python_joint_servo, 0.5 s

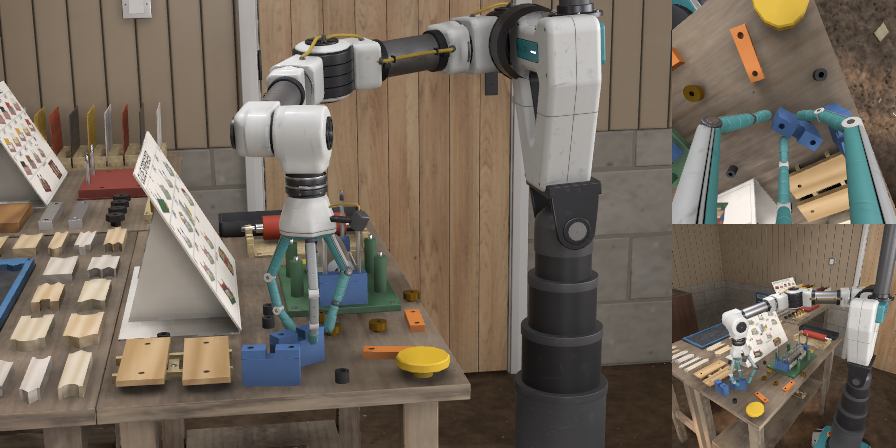R joints 89 -14 -98 59 -90 82 -136, 474 266 48, 0 0 -100, 87 48 0, 44, tips 0 -29 200, 24 14 199, -24 14 199. Torso joints 331. Base. Camera 630 1811 588, -12 -96 -24, -99 13 -2
arm.servo_j([1.556, -0.236, -1.715, 1.035, -1.562, 1.428, -2.372])
arm.gripper.move(0.044)
arm.move_thumb(0.000, -0.029, 0.200)
arm.move_index(0.024, 0.014, 0.199)
arm.move_middle(-0.024, 0.014, 0.199)
torso.move(0.331)
base.move(0.000, 0.000, 0.000)

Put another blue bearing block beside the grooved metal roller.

arm.servo_j([1.556, -0.236, -1.715, 1.035, -1.563, 1.427, -2.372])
arm.gripper.move(0.011)
arm.move_thumb(0.000, -0.018, 0.199)
arm.move_index(0.015, 0.009, 0.198)
arm.move_middle(-0.014, 0.008, 0.199)
